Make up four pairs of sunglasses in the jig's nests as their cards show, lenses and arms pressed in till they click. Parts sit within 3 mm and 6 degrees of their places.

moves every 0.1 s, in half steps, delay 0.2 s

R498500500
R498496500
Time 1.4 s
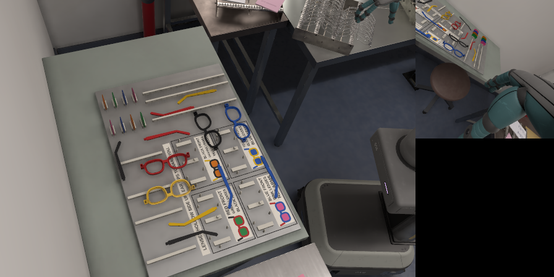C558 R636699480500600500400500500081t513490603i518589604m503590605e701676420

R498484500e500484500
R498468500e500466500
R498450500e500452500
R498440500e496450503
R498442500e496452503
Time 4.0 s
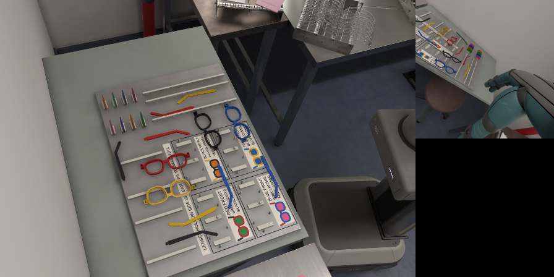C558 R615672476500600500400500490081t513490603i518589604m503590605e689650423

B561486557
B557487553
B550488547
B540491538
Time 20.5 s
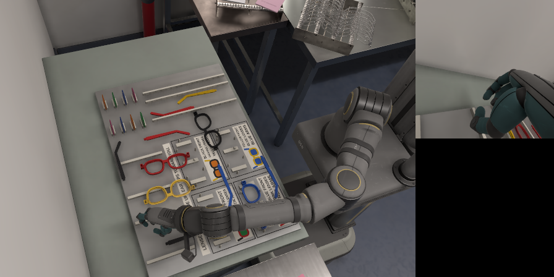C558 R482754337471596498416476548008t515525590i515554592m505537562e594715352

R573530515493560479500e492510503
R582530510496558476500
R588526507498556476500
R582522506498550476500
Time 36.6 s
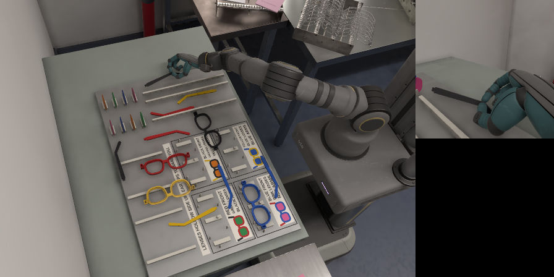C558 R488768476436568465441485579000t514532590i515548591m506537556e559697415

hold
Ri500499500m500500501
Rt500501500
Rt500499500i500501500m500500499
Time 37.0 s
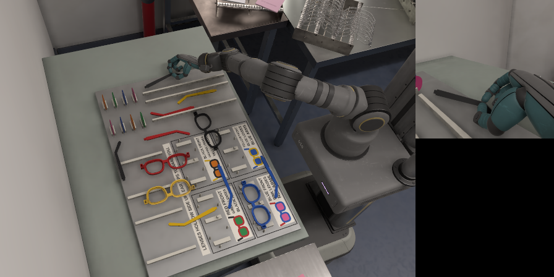C558 R488769476436568464440486579000t514532590i515548591m506537556e559697415

Rt500498500m500500499
Rt500497500i500502500
Rt500494500i499505500m500500503
Rm500500504
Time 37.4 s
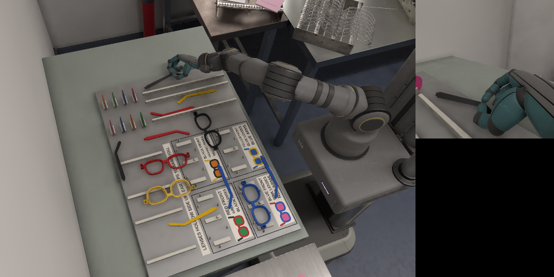C558 R488769476436568464440486579000t514531591i515549592m506537556e559697415

Rt500496500m500500505
hold
hold
R500496500m499500501
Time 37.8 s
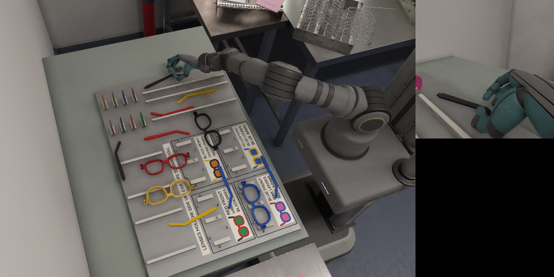C558 R488769476436568464440486579007t514526590i515554592m506536560e559697415

R497486496502498500500
R494472489502494500500
R484462462506482499500m500500501
R474458433510470497500e506480471
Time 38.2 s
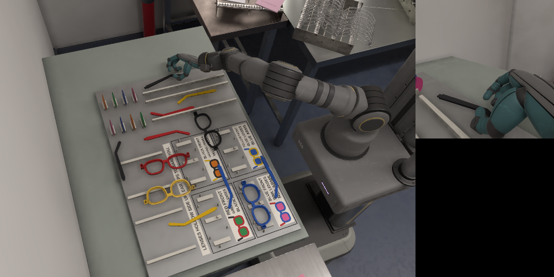C558 R487767475436568464440485579008t514525591i515554592m505536562e559696415

R463460406514456496500
R461464391516448496500
R464464384518446497500
R470460381518444497500
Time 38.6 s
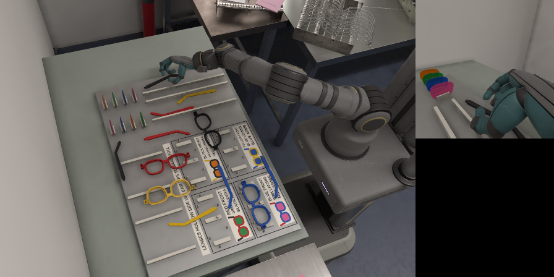C558 R483760462446572456425482564008t514525591i515554592m505536562e560693410

R475458380518444499500
R482456381518442499500e509488468
R488458380518442501500e509492466
R494464382519440503500e509494468
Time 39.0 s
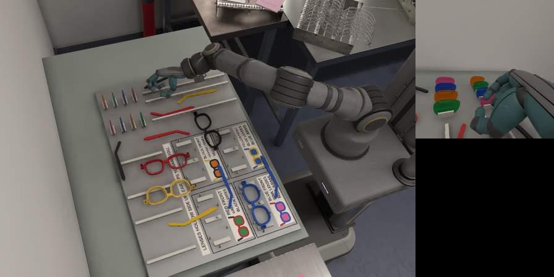C558 R478753441464578449408477531008t514525591i515554592m505536562e562689404

R500470383519440505500e508494472
R505478386517440505500e506498475
R509484389517442505500e506500475
R514490393517442505500e504506475
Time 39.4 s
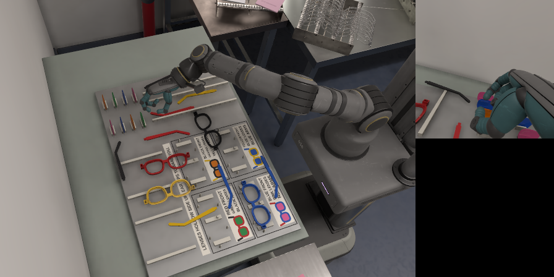C558 R477747419482584449404474492008t514525591i515554592m505536562e564688398

R520494396517442507500
R525498399515440508500
R527500403516440510500
R530500408516442510500
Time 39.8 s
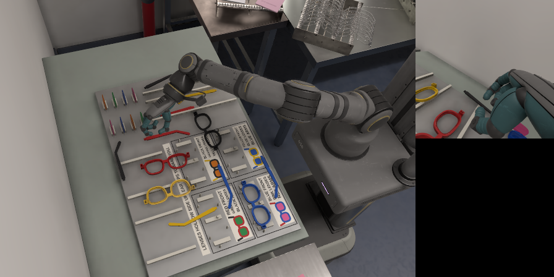C558 R481746399496589455415473455008t514525591i515554592m505536562e565688393

R533502412514442512500e504512475
R538504417514442510500e504512475
R538510421514440512500e502518475
R541514425512440512500
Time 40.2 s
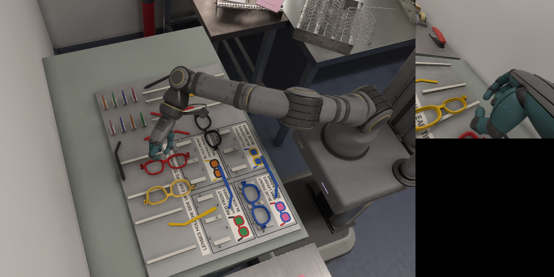C558 R488747380506594466443475421008t514525591i515554592m505536562e566690388

R542522429512440512500
R542530433512442512500
R543538439512442512500
R544544443510442513500
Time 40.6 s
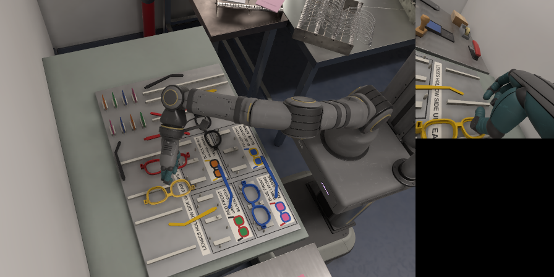C558 R494750369509597476474479406008t514525591i515554592m505536562e567692385

R544544447510440513500e504532473
R545546449510440513500e506534471
R543540453510442513500e508532470
R540534457510444513500
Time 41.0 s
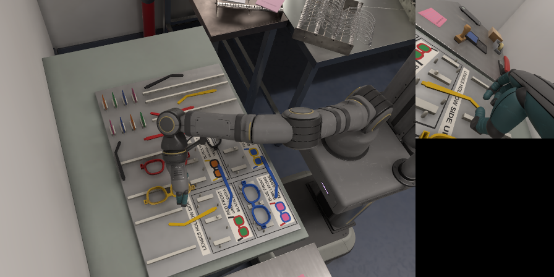C558 R503759357508599487517486403008t514525591i515554592m505536562e567698379

R533522467508452511500
R525512476505462509500
R514504486503478506500
hold
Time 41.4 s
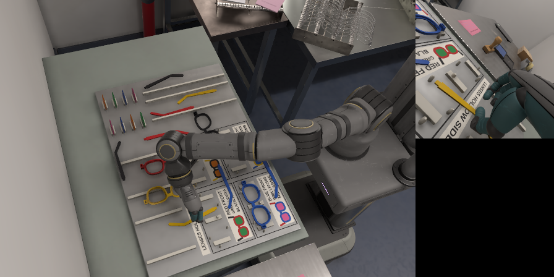C558 R509764351504600494545493411008t514525591i515554592m505536562e569702375

hold
R500498502
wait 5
R501498504
hold
hold
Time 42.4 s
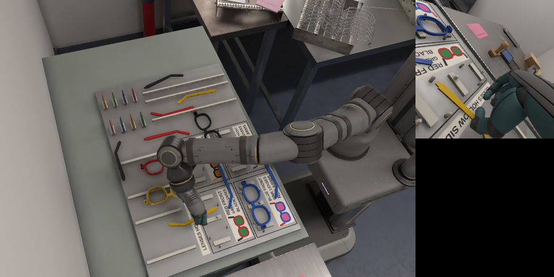C558 R510764350503600495551495414008t514525591i515554592m505536562e569702374

hold
R498522500
R496542499
R496548499
R498538498
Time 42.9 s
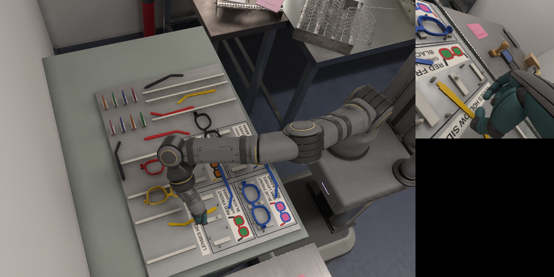C558 R511765350502600495551495414008t514525591i515554592m505536562e569702374

R500528500
R500518500
R498510502
hold
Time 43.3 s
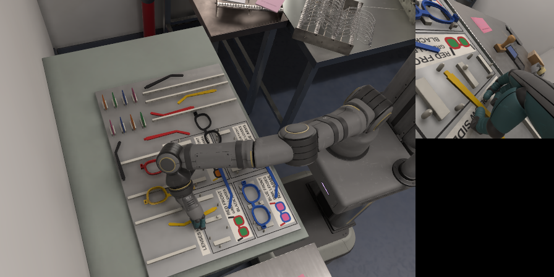C558 R510773350503600495551495414008t514525591i515554592m505536562e568707375

hold
Rt500502501i500497500
Rt500504501i500495500
hold
Ri500495500
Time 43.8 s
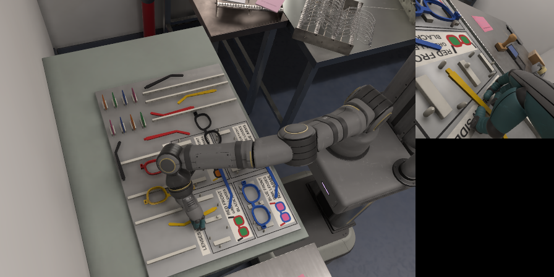C558 R510773350502600495551495414007t514526590i515553592m505536562e568707375

Ri500495500
Ri500495500
R502506498t500498500i501495500
Ri501495500
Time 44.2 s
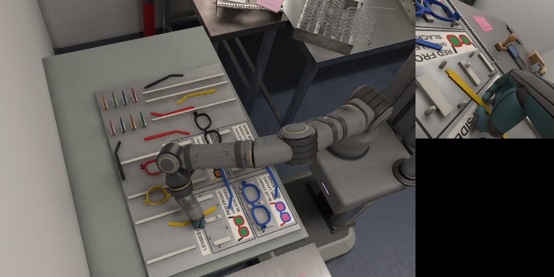C558 R510773350502600495551495414002t514528591i515548592m505536562e568707375

Rt500502499i500498499
Rt500506499i500497498m500500498
Rt501508498i501495497m500500497
Rt501505499i501498499
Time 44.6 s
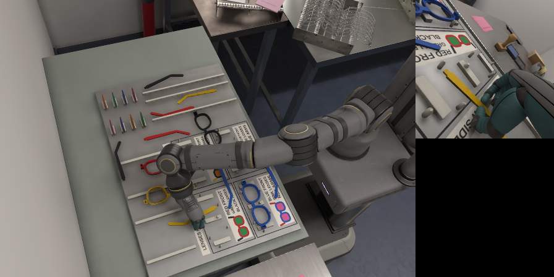C558 R510773350502600495551495414002t515526590i516545591m505536562e568707375

Ri501497499m500500497
Rt500505499i500496498
R502502500t500506498m500500497
Rt501507498i501495497
R500502500
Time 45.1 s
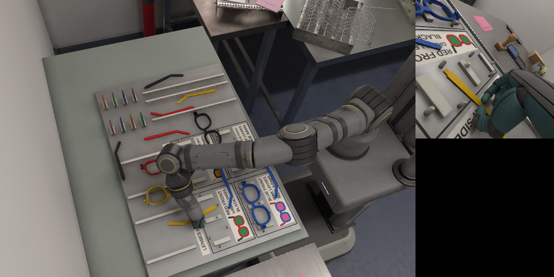C558 R510773350502600495551495414000t514528590i516545591m505536558e568707375

R500500500m500500497
R500498500
R502488500
R502476502
R500464502m500501499
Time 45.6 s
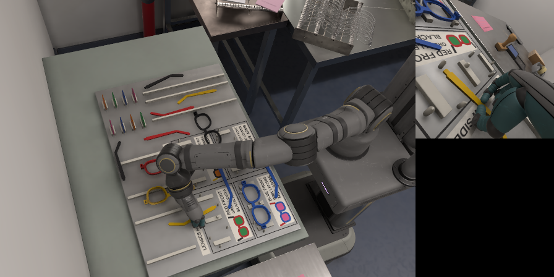C558 R510773350502600495551495414000t515528590i517545591m505536554e568707375

R500458502
R500468500e503492495
hold
hold
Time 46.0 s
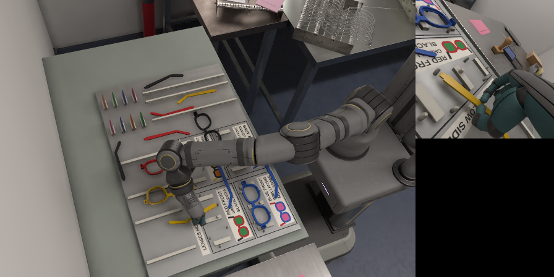C558 R510767350502600495551495414000t515528591i517545591m505537553e569703375

hold
R491500495502512498500
R482502489504524497500
R475502482506536497500
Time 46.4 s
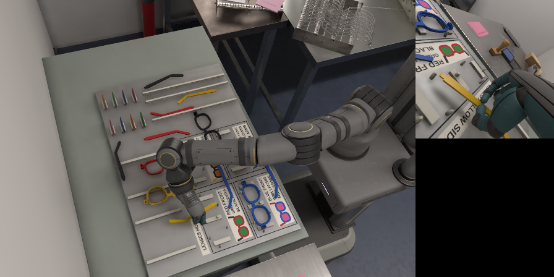C558 R510766350503600495551495414000t515528591i517545591m505537553e569704374

R472502478506540497500
R470502476508542497500
R470502476508544497500
R468504475506544497500
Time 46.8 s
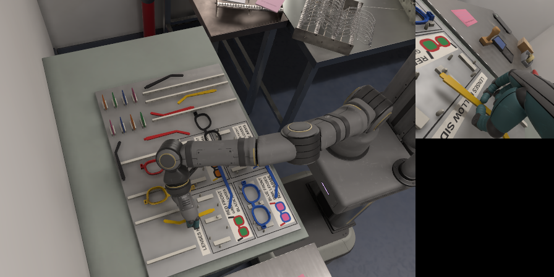C558 R506766347504600498534497406000t515528591i517545591m505537553e569704375

R468502475506544497500
R468502477506544497500
R470502478506542497500
R472502478506538497500
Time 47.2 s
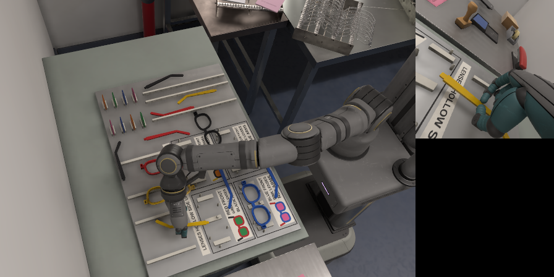C558 R500767342506600501507501400000t515528591i517545591m505537553e569705374

R477502481504532499500
R484500488502522500500
hold
hold
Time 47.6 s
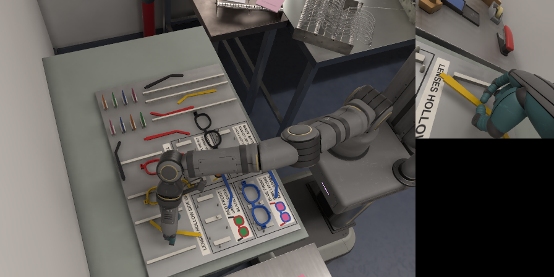C558 R495768338509600503482504402000t515528591i517545591m505537553e569706373

hold
R502512500502498500500
R502522500
R500526500e500522498
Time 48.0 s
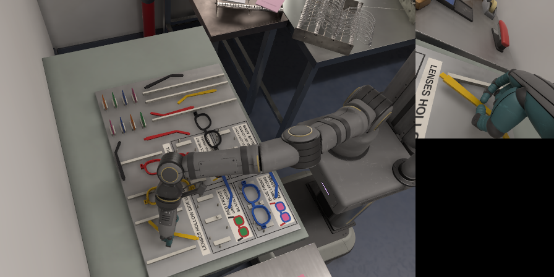C558 R495768337509600503478505403000t515528591i517545591m505537553e569706373

R500522502
R500516502
R500510502
R500504500
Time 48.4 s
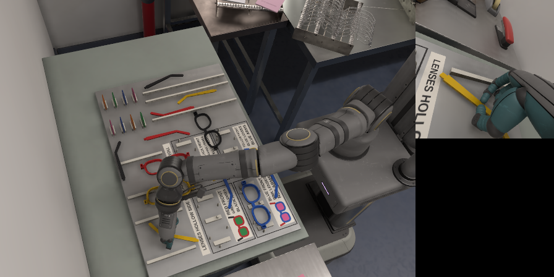C558 R495772337509600504478506403000t515528591i517545591m505537553e569709373

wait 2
Rt501503498i500497499
Rt501500500i500499500
Rt500499500i500501500
Rt500498500i500502500
Rt500497500i500503500
Rt500497500i500504500
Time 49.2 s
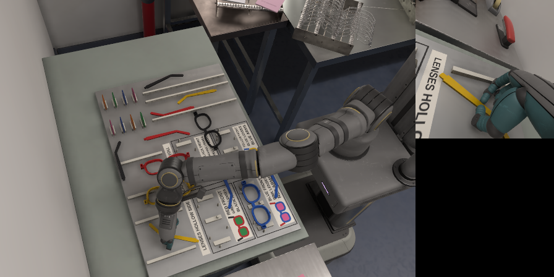C558 R495773337509600504478506403002t515527590i517545591m505537553e569709373

Rt499492500i499510500m500499503
Rt499495500i498509500m500500505
Rt500498500i499508500m500500505
Rt500501500i498505500m500500505
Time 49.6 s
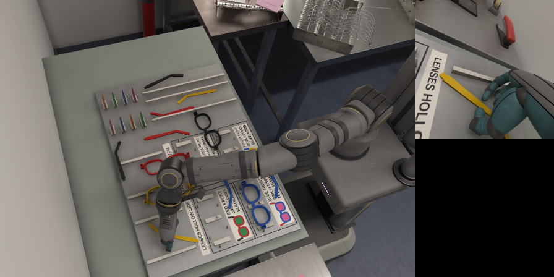C558 R495773337509600504478506403012t514521590i516554591m505537556e569709373

R499492504i498504501m500500504
R497478507500502502500m500500503
R487464520500512502500i500500501m500500502
R474456544501526504500i500498500
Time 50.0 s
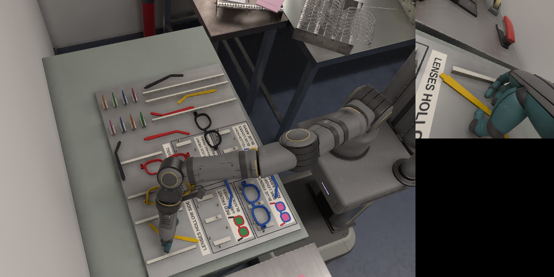C558 R495773337509600504478506403013t514522590i514559591m505537561e569709373

R463458573503542504500
R458468594503552504500
R460478605503558504500e510474497
R465484613503562504500
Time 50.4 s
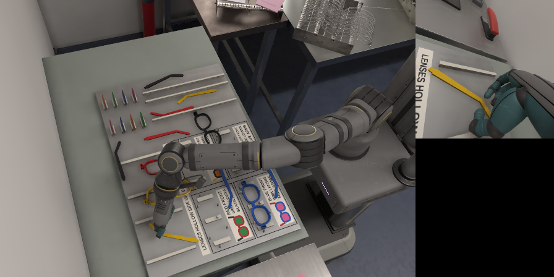C558 R490765346507600503461506408013t514522590i514557592m505537562e570703372

R476488617503562504500
R486492620500562502500
R499496622500562500500e513478494
R509500622500562500500e513484492
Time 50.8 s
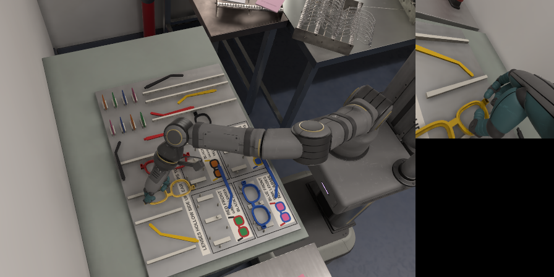C558 R484763367506600501429505430013t514522590i514557592m505537562e572698372

R517502609502554500500
R518504590502544500500
R515504560502530498500
R507502531
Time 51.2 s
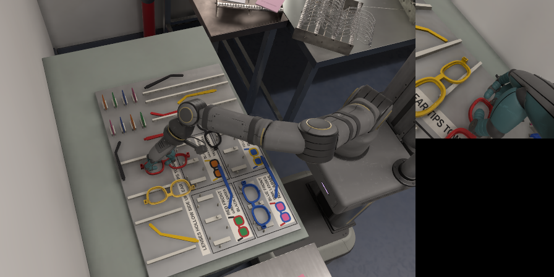C558 R486763388506600499408505461013t514522590i514557592m505537562e574695371

hold
R500500502
R500500500500500500500
hold
R500510500t499495500i499504500
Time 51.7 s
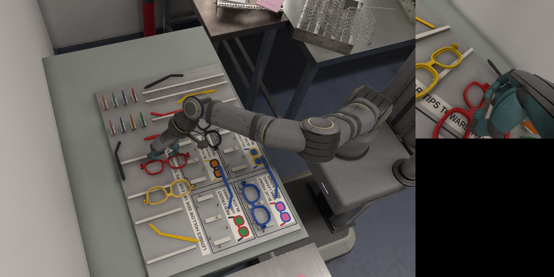C558 R487763393507600499405506470013t514522590i514557592m505537562e575693371

R500528500
R502540502498500500500
R502540500
R502532500e495518497
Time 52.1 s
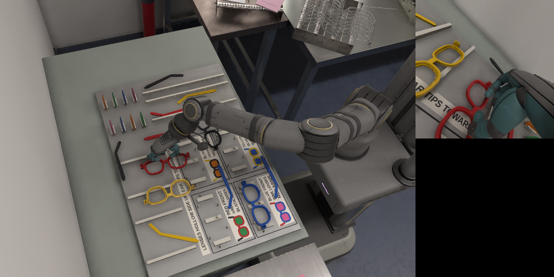C558 R487766393507600498405506470018t513518590i514561592m505537562e575694371

R500522502
R500514500
hold
hold
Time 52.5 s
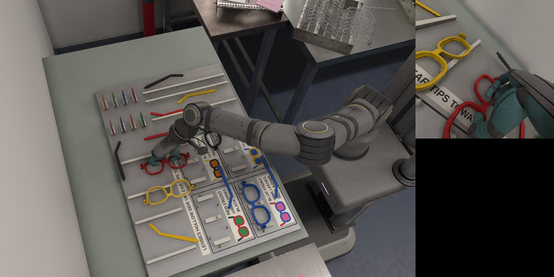C558 R487772393506600498405505470020t513517590i514561592m505537562e574697371

hold
Rt501503500i501497499
Rt501505500i501495499
Ri501495500
Ri500495500
Rt500502500i500495500
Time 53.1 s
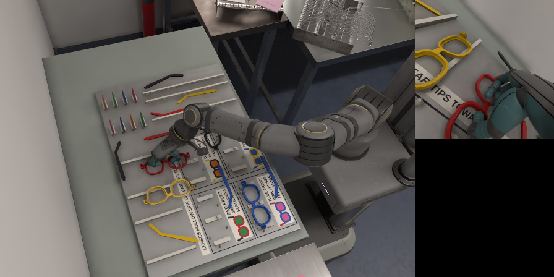C558 R487772393506600498405505470016t514519590i514559591m505537562e574698371

Rt500502500i500495500
Rt500499500i500499500
R500500502t500502499i501497498m500500499
R500498502m500500497
R500486500t501504498i501496498
